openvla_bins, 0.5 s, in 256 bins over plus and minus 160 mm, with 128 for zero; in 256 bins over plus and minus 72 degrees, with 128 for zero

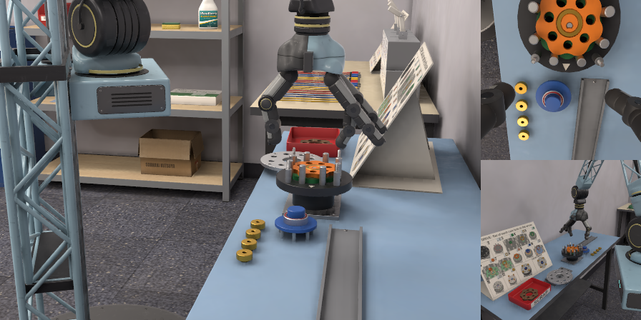R 120 -45 1090, 0 95 30, 98 5 -18, 93, tips 0 -60 176, 30 123 159, 0 57 178, -30 118 163. Camera 426, 0 -96 -28

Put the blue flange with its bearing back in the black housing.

113 174 94 127 128 128 157 128 128 128 128 128 128 128 128 128 128 131 126
